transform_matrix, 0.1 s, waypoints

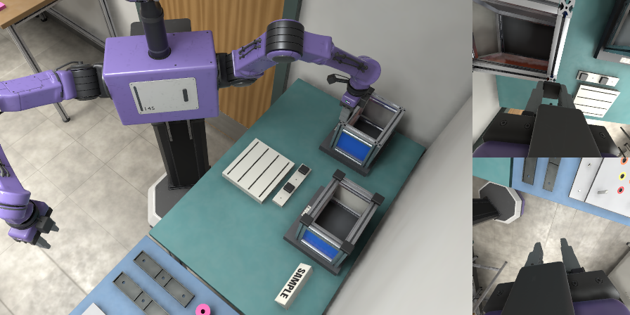R 531 -328 297, 1 0 -100, 95 -32 0, 38. L 174 609 232, 1 0 -100, 70 -71 0, 32. Base. Camera 937 111 1239, -53 8 -84, 13 99 1
right matrix: 0.319 0.948 0.005 0.531 0.948 -0.319 0.003 -0.328 0.005 0.004 -1.000 0.297; gripper: 0.038
left matrix: 0.713 0.701 0.007 0.174 0.701 -0.713 0.001 0.609 0.005 0.004 -1.000 0.232; gripper: 0.032
base: 0.000 0.000 0.000

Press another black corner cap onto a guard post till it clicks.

right matrix: 0.319 0.948 0.005 0.530 0.948 -0.319 0.006 -0.329 0.007 0.003 -1.000 0.297
left matrix: 0.720 0.694 0.008 0.174 0.694 -0.720 0.002 0.609 0.007 0.004 -1.000 0.205; gripper: 0.022
